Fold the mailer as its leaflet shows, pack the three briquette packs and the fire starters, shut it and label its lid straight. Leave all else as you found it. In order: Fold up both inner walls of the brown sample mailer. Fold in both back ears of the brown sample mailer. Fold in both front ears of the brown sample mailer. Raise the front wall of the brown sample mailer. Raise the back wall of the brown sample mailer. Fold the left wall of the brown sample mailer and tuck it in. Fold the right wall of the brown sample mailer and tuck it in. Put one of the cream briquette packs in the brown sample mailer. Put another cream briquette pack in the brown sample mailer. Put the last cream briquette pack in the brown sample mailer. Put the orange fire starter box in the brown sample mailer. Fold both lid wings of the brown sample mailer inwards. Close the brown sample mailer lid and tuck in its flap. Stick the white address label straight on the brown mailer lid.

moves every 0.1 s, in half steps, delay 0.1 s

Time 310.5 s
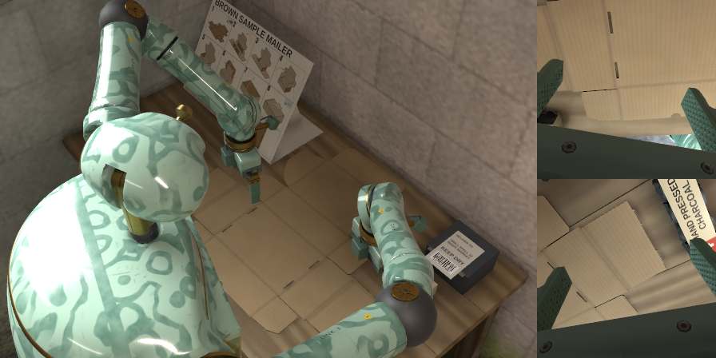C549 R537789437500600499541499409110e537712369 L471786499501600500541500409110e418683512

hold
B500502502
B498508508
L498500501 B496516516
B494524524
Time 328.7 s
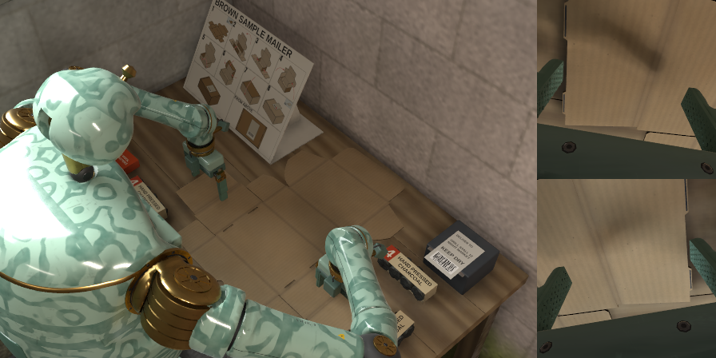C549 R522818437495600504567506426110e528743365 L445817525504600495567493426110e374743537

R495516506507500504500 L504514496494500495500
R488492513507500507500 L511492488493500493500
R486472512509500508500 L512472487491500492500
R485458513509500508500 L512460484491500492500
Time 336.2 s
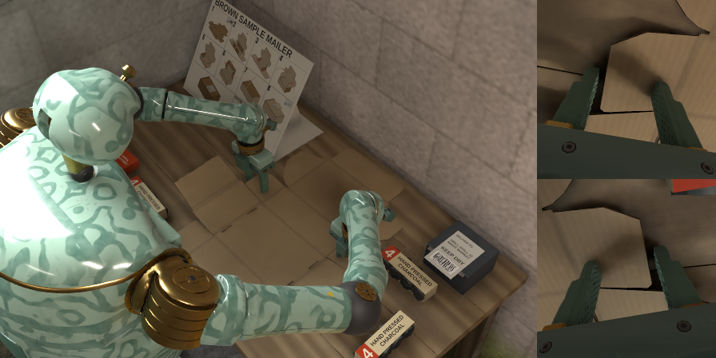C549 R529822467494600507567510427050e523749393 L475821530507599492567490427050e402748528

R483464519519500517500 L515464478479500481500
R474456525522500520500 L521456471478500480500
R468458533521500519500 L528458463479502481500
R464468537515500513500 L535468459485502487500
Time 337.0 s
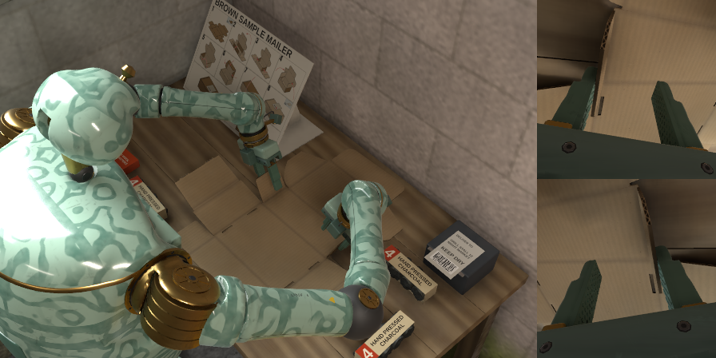C549 R520810477476593527563536431050e524748392 L485809518525593474563464431050e401748529

R500500500501500501500 L531526463e537506477
L525532469
R497500503 L519534476
R487502515497500497500 L512532484
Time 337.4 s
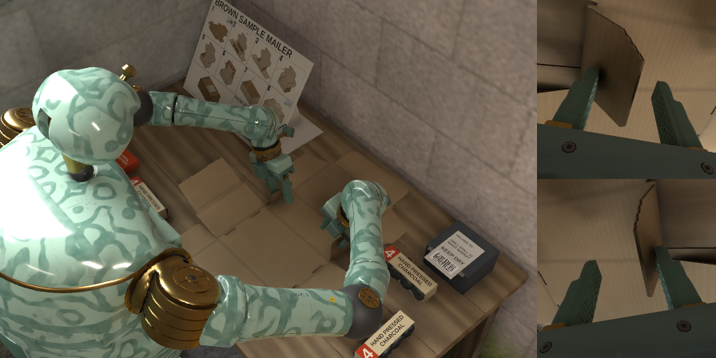C549 R520810478475593527562537431050e524748392 L492814511523594475563466431050e409749524

R474504528494500495500 L507524493
R465512536 L501512499500500500500
R465522536
R472532528
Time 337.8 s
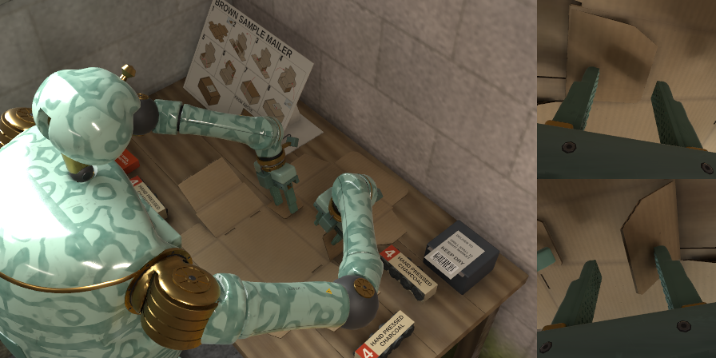C549 R515812483477594525563534430050e522748397 L494819509523594475563466431050e411751521

R480536522
R487530515
R492524509
R497512503
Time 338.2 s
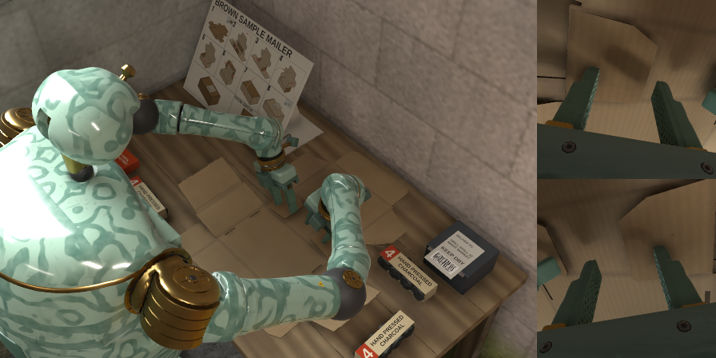C549 R511818488477594525563534430050e517752403 L494819509523594475563466431050e411751521

R497508500
hold
hold
R507482490494500495500 L491478510507500507500
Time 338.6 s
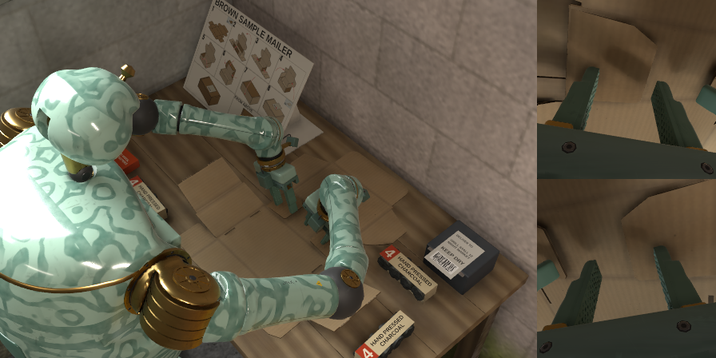C549 R511819488478594525563533430050e517752404 L494819509523594475563466430050e411751521

R519458476487500488500 L478454524515500513500
R535450459482500484500 L462448541518500516500
R538462440482500484500 L444464544518500516500
R511476423484500485500 L422476518516500515500
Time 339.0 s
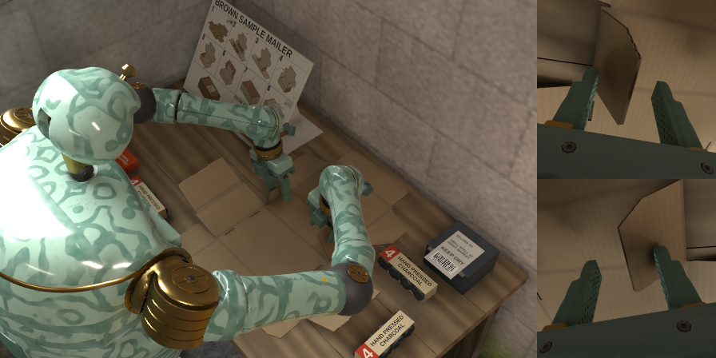C549 R515812482486598516566521428050e520747402 L489811514515598484566478428050e410746525

R473486411487500488500e531476442 L406486482513500515500
R449490399490500493500e528482431 L393490457509500511500
R441492392493500496500 L389492450
R438496392 L387494449502500504500
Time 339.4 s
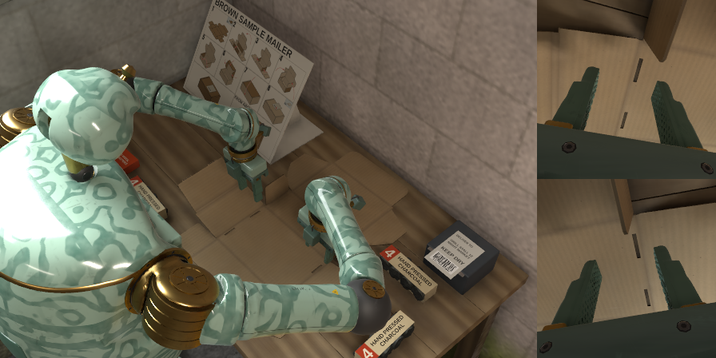C549 R510809463494599508567510426050e526743391 L469809510507599493567490426050e399742532

R438496392496500499500 L387496449
R437498391496500499500 L386498447
R443504397496500499500 L391504450500500503500
R457532420 L415530463
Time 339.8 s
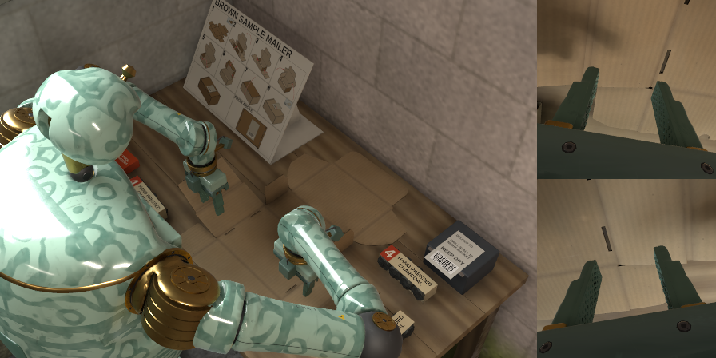C549 R497809441495600506567508426050e529742374 L446808500506600494567491426050e382741536

R472556448 L445554477500500503500
R486562474 L473560489
R495550490 L490550496
R500532497 L497532497
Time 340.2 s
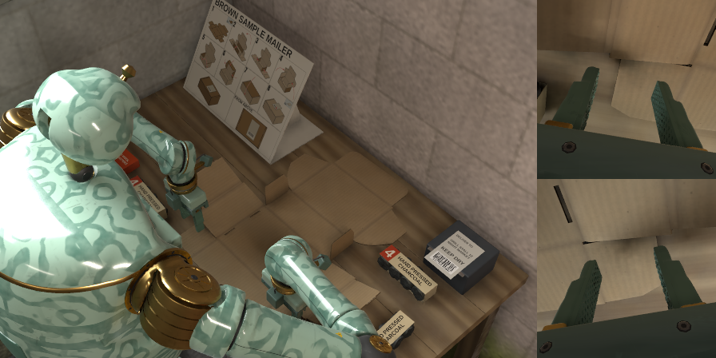C549 R492819432495600505567507426050e526746366 L437818496505600495567493426050e374745535

R499518499 L500518500
R500510500 L500510500
R499508499 L500508500
L500506500
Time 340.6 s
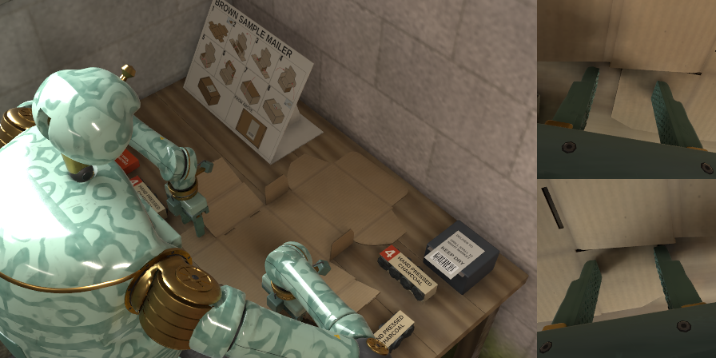C549 R492823432495600505567507426050e525748366 L436822496505600494567493426050e374748534

hold
hold
R499494499 L500490500
R499484499 L500480500
R500476500 L500474500
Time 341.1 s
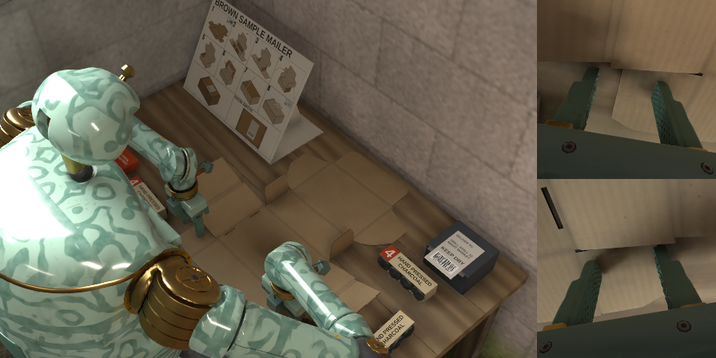C549 R492822432496600505567506426050e525748366 L436822496504600495567493426050e374748534

R501480499 L500480497
R505498491 L507498493500502500500
R508516485500502500500 L514516488
R506520487 L509520490
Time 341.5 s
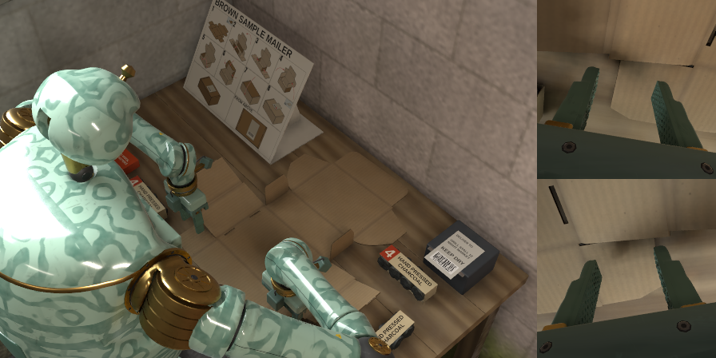C549 R493819431495600505567507426050e526747365 L437819495505600494567493426050e375747535

R503514494 L503514494
R499510499 L499510499
R499508499 L500508500
L500504500
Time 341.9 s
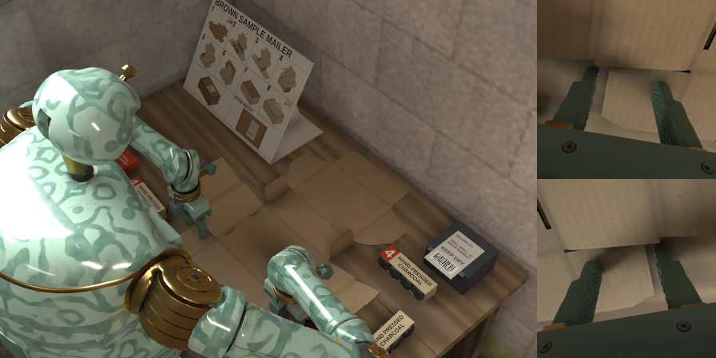C549 R493823430495600505566507426050e525748364 L438822494505600494567493426050e377749533

R500502500
hold
hold
R496502504 L505502494
R493502507 L509502490
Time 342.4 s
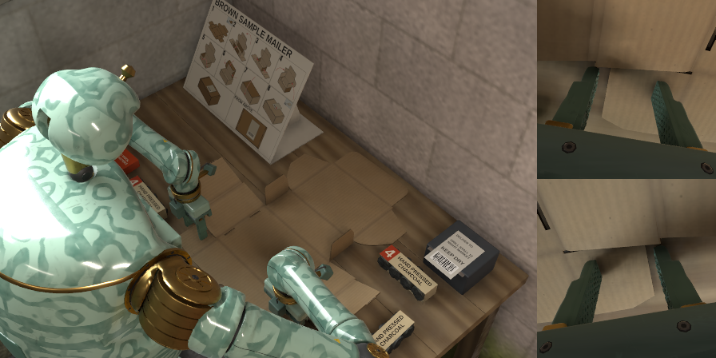C549 R493823430496600505567507426050e525748364 L438822494504600495567493426050e377749533

R489502512 L512502487
R488500513 L511502488
R489500512 L509502490
R492500509 L509500490
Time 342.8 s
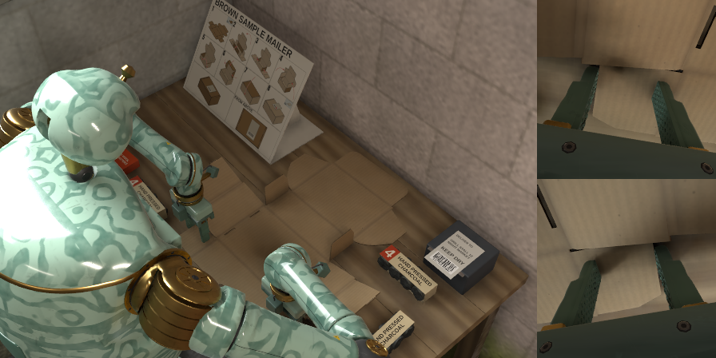C549 R492823431496600504567505426052e525749366 L440823492504600496567494426052e379750533

R492492509499500499500 L509492490501502501500
R491482510496500496500 L509484490504502504500
R488472513491500492500 L511472488509500508500
R485468516488500489500 L512466484512500511500
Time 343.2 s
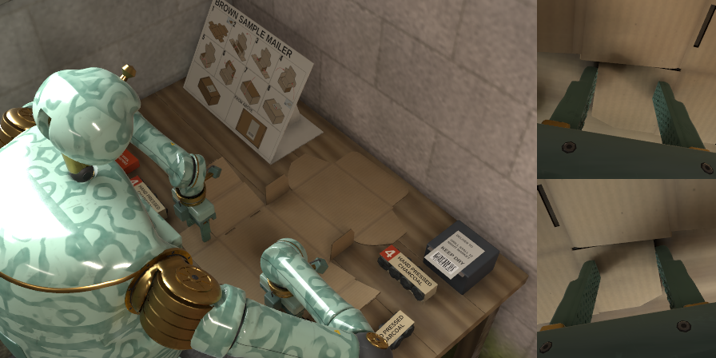C549 R492821431500600500566500425052e525748369 L440821492500600500567500426052e382749533

R481468521487500488500 L515466481513502512500
R480472522488500489500 L517472481513502509500
R484482518494498495507 L515484484507502504500
hold
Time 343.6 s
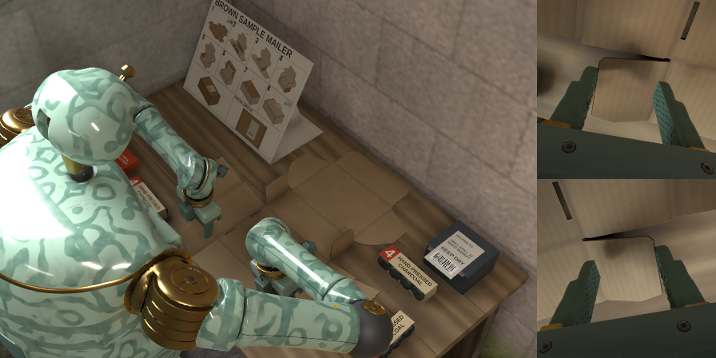C549 R490815433511599487565483426053e527746382 L442814490490599512566516427053e395745532

hold
R492504509506500503500
hold
hold
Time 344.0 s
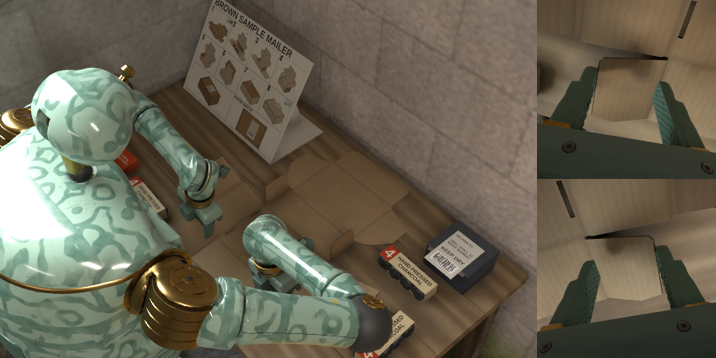C549 R490814433512598487565482426053e527745384 L442814490489599513566517427053e397745532

R500508497513500512500 L499508501487500491500
R509514487521500519500 L491514510478500483500
R513524482522500520500 L484522515475500480500
R516526482519500517510 L482526516479500481500
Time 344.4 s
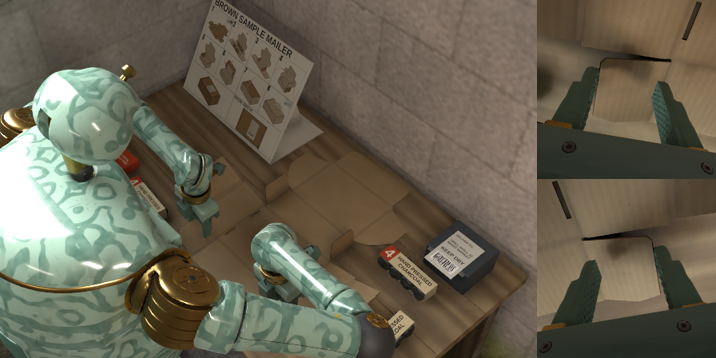C549 R491816432503600496566495425050e527746376 L441816491496600504567505426050e390746533

R512528487518500513500 L488528510484500482500
R504526496516500512500 L497526503487500485500
R493514507513500512500 L507514493487500488500
R487498518513500512500 L515498484487500488500
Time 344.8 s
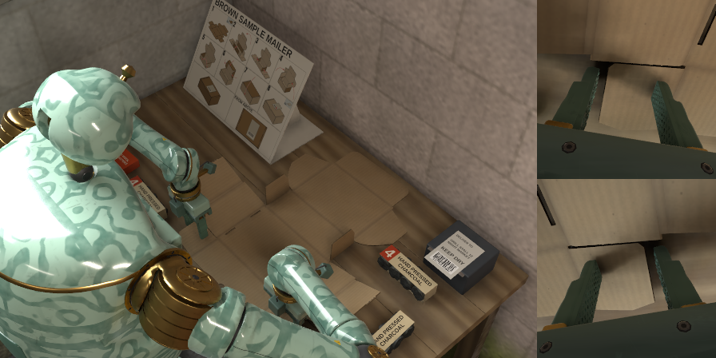C549 R493822430493599507566510426060e525748363 L439821493507599492566490426050e376749533

R484478518518500513490 L516478479484500485500
R482464516521500516500 L515462481481500483500
R476454524522500520500 L520454472476500481500
R469458531519498520500 L527460465478500483500
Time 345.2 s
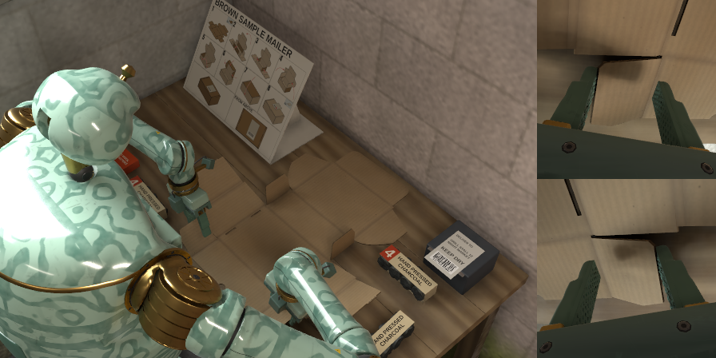C549 R491818433485597517565523427053e525746358 L442817491516597483565477428052e371748534

R465468536515500513500 L532468462485500487500
R465474538509500508500 L536476457491502492500
R476486524504500504500 L536486457499502499500
R491496510 L535500459503500503500
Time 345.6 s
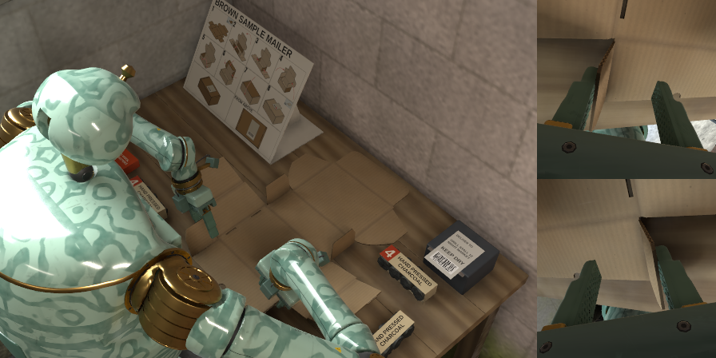C549 R484810440476593527562537431051e525746359 L449810483524593473562463430050e372748534

L536516460503500503500
L531526463
L525532469
R496500502 L517534478
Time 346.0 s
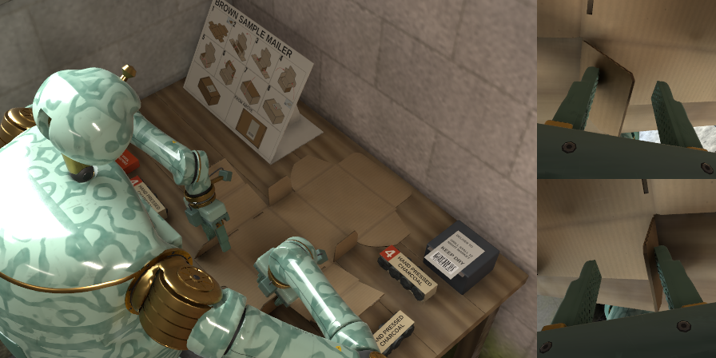C549 R483810441475593528562537431051e525747360 L456813475522594474563466430050e384753531

R487502515497500497500 L511530485
R473504530496500496500 L505524491
R465514538496500496500 L503514497
R466522537
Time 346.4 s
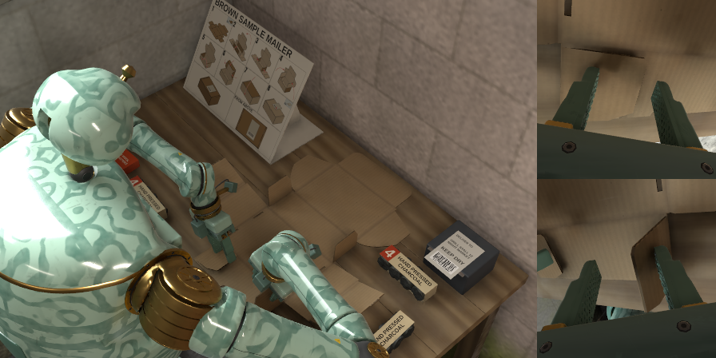C549 R480811445477594526563534430051e525748365 L458819472522594474563466430050e387757528

R473532530
R480536522
R488530513
R493522507
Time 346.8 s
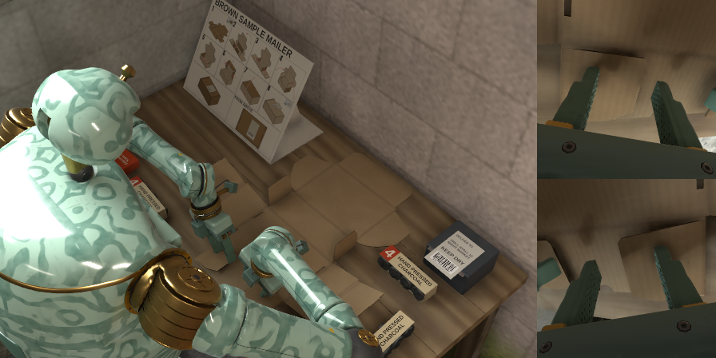C549 R475818451478594525563533430051e522754374 L458819472522594474563466430050e387757527

R497512503
hold
hold
R507482493496500496500 L493482507504500504486
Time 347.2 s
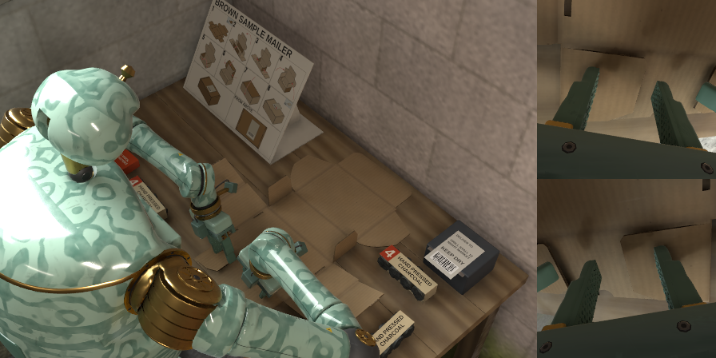C549 R474819451478594525563533430050e521756375 L458819472522594474563466430050e387757527

R517460481488500489500 L484462518512500511500
R534452463484500485500 L463456531521500516500
R548464457482500484500 L442468537525500520500
R564478486479500484500 L438484527532498513500
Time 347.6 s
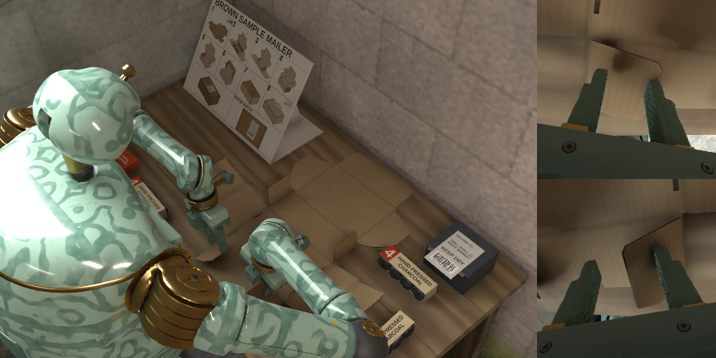C549 R479812446486598516565522427050e524751376 L452812476514598484565479427036e389752530

R571492529479500484500 L448494512536498503500
R550508573484500485500 L460498502534498498500
R517522594491500486500 L472498499527498497500
R496526594497500489500
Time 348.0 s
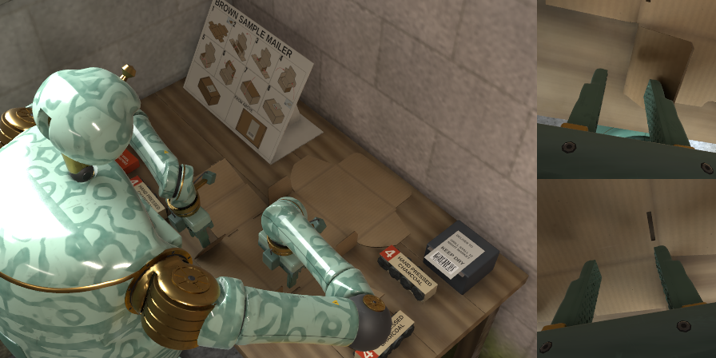C549 R491812454496600504567506426050e526746385 L443811479512599507567497425036e391749531

R488524584497502492500 L496500499506500500500
R489520568498502493500 L499500499
R492514550500500494500
R497508527
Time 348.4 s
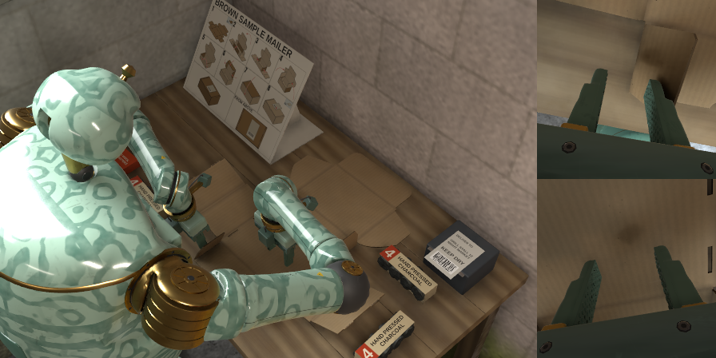C549 R489817470502600501566500425050e519748404 L442811479512599511567500425036e393750530

R498502509
hold
hold
L508500494
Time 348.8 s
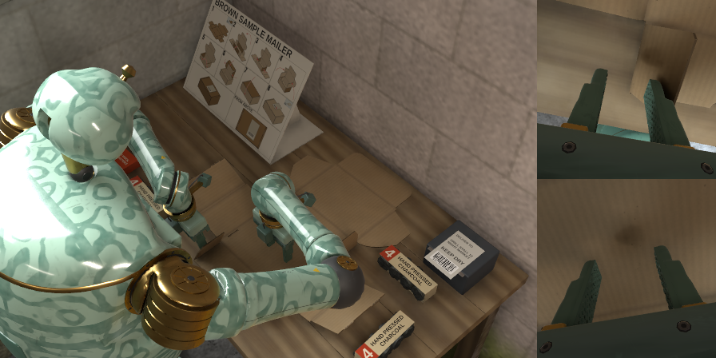C549 R489818473503600502567500425050e517749407 L442811478512599511567500425036e393750530

L515500489
L514498491
L506498497
hold
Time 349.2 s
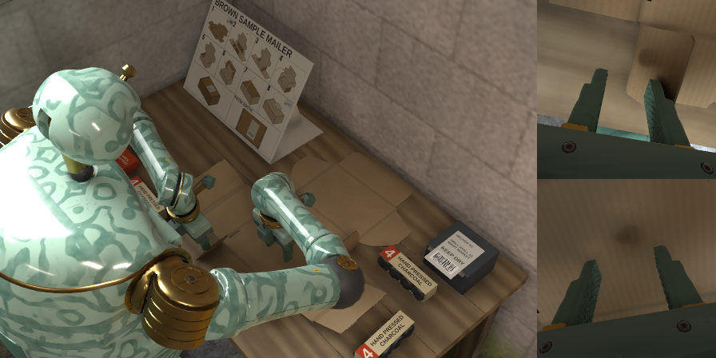C549 R489818473503600502567500425050e517749407 L444811477512599511567500425036e396750529

hold
hold
R508512494 L500500500500500500464
R516524488
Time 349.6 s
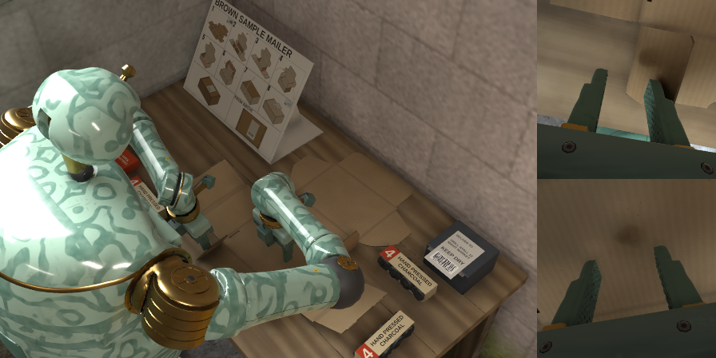C549 R489818473503600502567500425050e517749407 L444811477512599511567500425035e396750529

R514526491
R507516495
R500510500
R500508500
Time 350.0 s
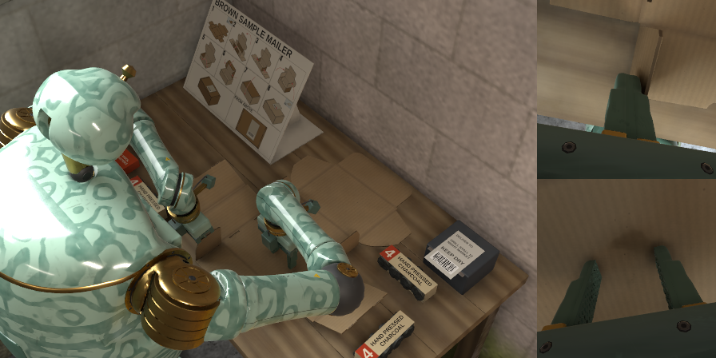C549 R491823471503600502567500425050e517751405 L444811477512599511567500425000e396750530

hold
hold
L501478499500500500536
L501458499501498499500
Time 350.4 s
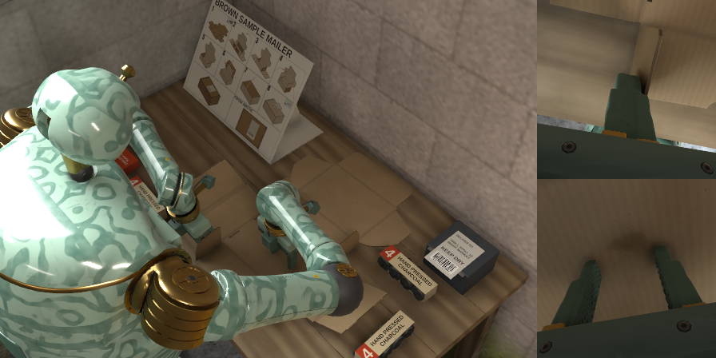C549 R491823471502600502567500425050e517752405 L444811477512599511567500425000e396750529

L504454496
L505462494500498500500
L504478496
hold
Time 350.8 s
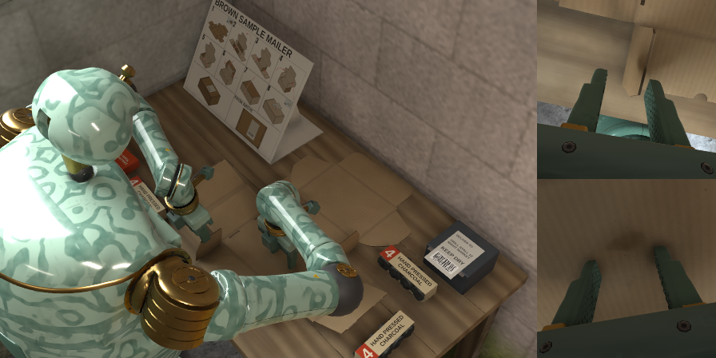C549 R491823471502600502567500425050e517752405 L445802476513598512567500426036e399745531

hold
hold
hold
hold
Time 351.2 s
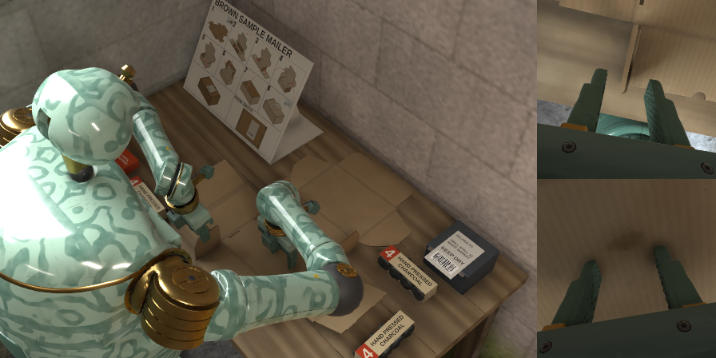C549 R491823471502600502567500425050e517752405 L445802476513598512568500426036e400744531

L500520500
L500540500
L499544499
L501536499
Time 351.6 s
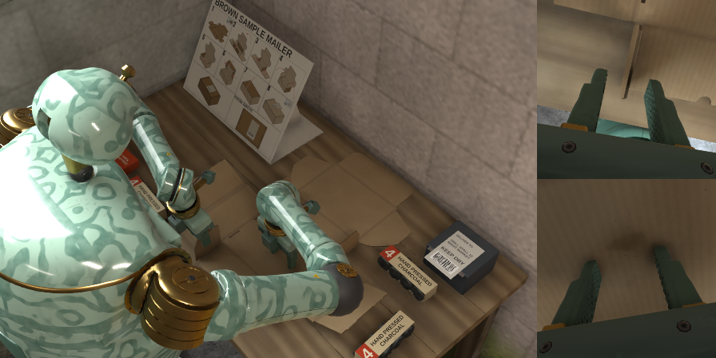C549 R491823471502600502567500425050e517752405 L445808476512599512568500426036e399747530

L501522499
hold
hold
hold
L500498500500500500464
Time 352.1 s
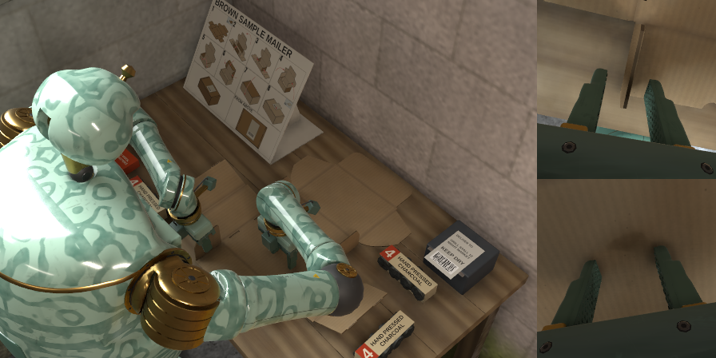C549 R491823471502600502567500425050e517752405 L445811476513599512568500426036e397750529

hold
hold
hold
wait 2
R499512499 L499500499500502500505
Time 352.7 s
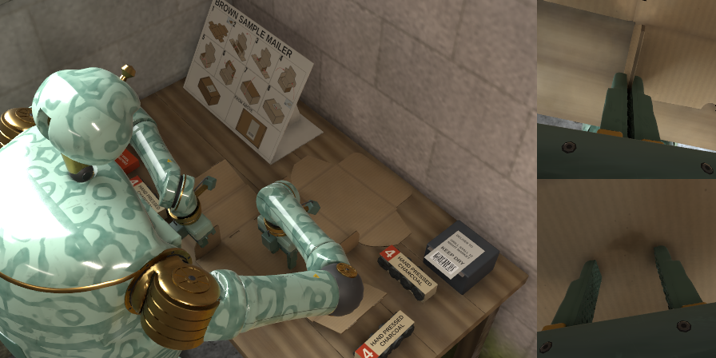C549 R491823471502600502567500425050e517752405 L445811476513598512568500427002e397750529

R499518499 L501498501
L512488511496502504500
L524476522493500507500
L534472534493500507500
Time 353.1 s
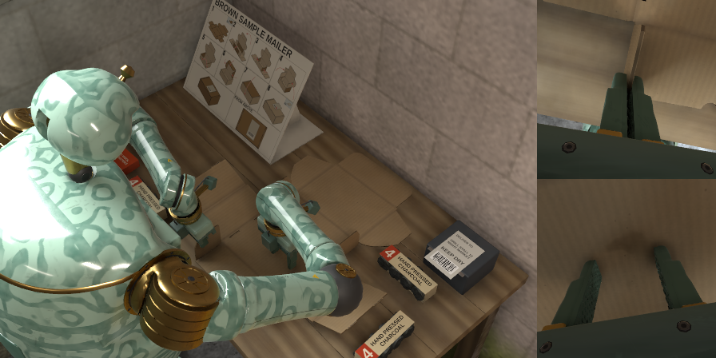C549 R491823471503600502567500425050e517752405 L445811476511599510568500426003e398749529

R500518497 L541474538495502506500
L547482540495502506500
L554490541496502504500
R501502501500500500500 L501500501500500500500
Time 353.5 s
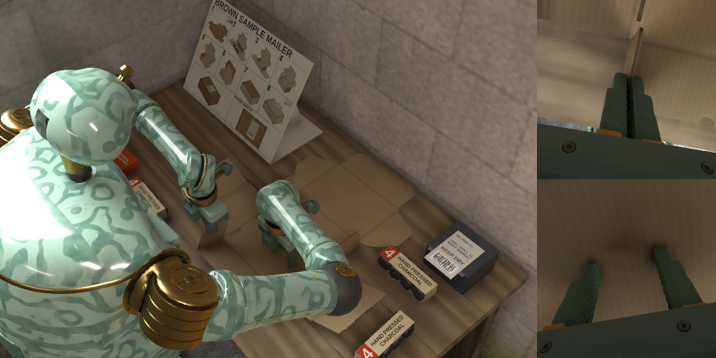C549 R491823472503600503566500425050e517752405 L451806483503600504567501425002e399744531

hold
hold
hold
hold
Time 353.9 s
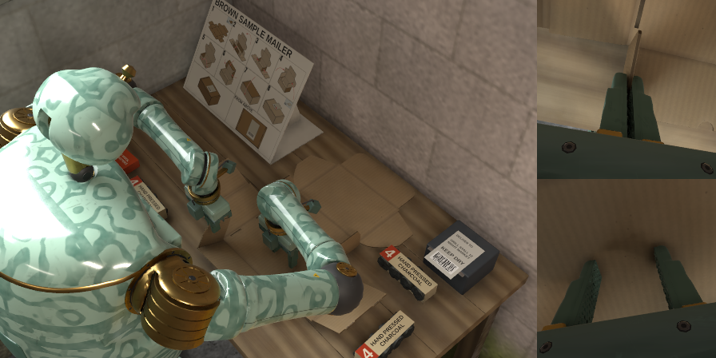C549 R491823472503600503566500425050e517752405 L452806483504600505567501425002e399744531

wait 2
R499504499 L501500501
R499506499 L512498514497502503500
R499508499 L527498527496506504500
R500510497 L541506535502512504500
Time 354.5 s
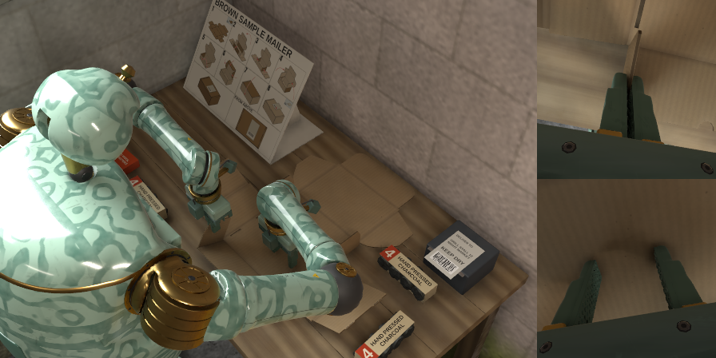C549 R491823472503600503566500425050e517752405 L452806483502600503566501425002e400743531

R498512496 L550516534506514503500
L551532533506518500500
L547546529500520497500
L536556520497520492500
